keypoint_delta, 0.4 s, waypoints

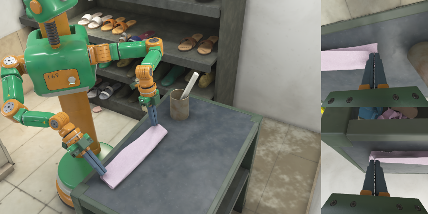R -238 837 714, 60 68 -41, 60 -4 80, 1. L -59 832 960, 11 99 -12, 60 2 80, 2. Camera 877, -3 62 79, 100 4 0

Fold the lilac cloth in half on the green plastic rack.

R491515505503501507497501500 L492516508496500497501500504
